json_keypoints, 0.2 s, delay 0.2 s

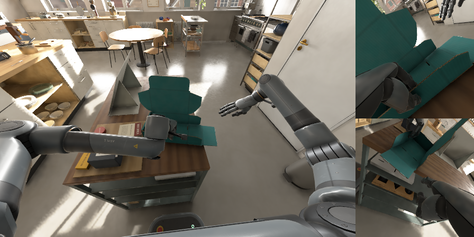R 582 -404 913, -3 -7 -100, 24 97 -8, 49, tips 28 82 94, 33 142 96, 6 153 101, -22 144 97. L 469 -8 926, -1 0 -100, -96 27 1, 0, tips 17 -40 123, 24 -54 124, 6 -54 124, -13 -53 121. Base. Camera 130 -7 1410, 69 -6 -72, -9 -100 0
{"right": {"points": [585.1, -395.3, 1032.6, 573.6, -437.4, 915.6, 589.9, -370.4, 910.3], "thumb": [28.1, 81.9, 93.8], "index": [33.3, 142.5, 96.4], "middle": [5.6, 152.6, 101.4], "ring": [-21.8, 143.9, 96.9]}, "left": {"points": [470.8, -7.9, 1045.9, 459.7, -5.4, 926.0, 479.0, -10.7, 925.8], "thumb": [16.8, -40.2, 122.9], "index": [24.1, -54.0, 124.2], "middle": [5.6, -53.6, 124.2], "ring": [-13.1, -52.6, 121.1]}, "base": [0.0, 0.0, 0.000]}

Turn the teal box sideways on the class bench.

{"right": {"points": [585.2, -395.5, 1032.5, 573.7, -437.2, 915.4, 589.9, -370.8, 910.2], "thumb": [28.2, 82.1, 93.0], "index": [33.5, 142.5, 96.3], "middle": [5.6, 152.2, 102.1], "ring": [-21.6, 143.8, 97.0]}, "left": {"points": [457.3, -28.8, 1043.3, 446.0, -28.1, 923.5, 466.0, -28.5, 923.2], "thumb": [20.7, -66.8, 110.9], "index": [23.1, -38.7, 117.2], "middle": [5.6, -46.4, 120.7], "ring": [-13.1, -48.5, 119.4]}, "base": [0.1, 0.0, 0.000]}
